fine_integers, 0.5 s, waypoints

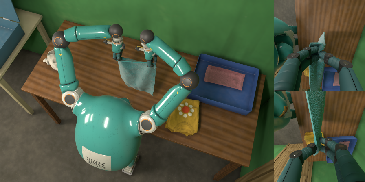R 356 -143 476, 1 -14 -99, 100 1 1, 0, tips 0 -7 146, 12 6 148, -12 5 148. L 359 63 448, 0 2 -100, 100 1 0, 0, tips 0 8 143, 12 -10 146, -12 -6 144. Base. Camera -446 -389 1775, 42 19 -89, 34 -94 -3
35580,-14319,47563,21409,21508,-1445,0,0,-678,14638,1152,553,14787,-1152,478,14772,35856,6329,44809,-22077,-22211,-184,0,0,804,14283,1152,-975,14577,-1152,-643,14439,0,0,0

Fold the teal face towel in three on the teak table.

35588,-14225,47583,21432,21506,-1428,0,0,2005,13031,1151,-1612,13647,-1152,-1628,13655,35881,6425,44798,-22080,-22218,-177,0,0,-927,13344,1152,647,13842,-1152,641,13795,-83,-466,0
